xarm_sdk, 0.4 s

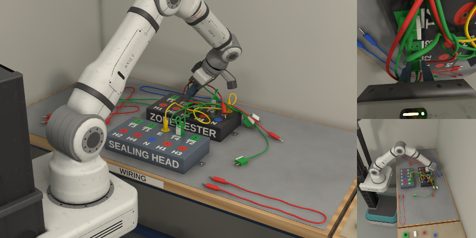R 620 158 76, -13 55 -82, -97 -24 0, 24. Base. Camera -632 -1001 805, 65 63 -43, 70 -71 2
arm.set_servo_cartesian([620.5, 157.6, 75.7, -179.9, 34.5, -76.4])
arm.set_gripper_position(183)
base.move(0.0, 0.0, 0.0)

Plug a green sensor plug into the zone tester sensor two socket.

arm.set_servo_cartesian([620.5, 158.5, 69.3, -180.7, 33.7, -76.9])
arm.set_gripper_position(0)
base.move(-0.2, 0.0, 0.0)
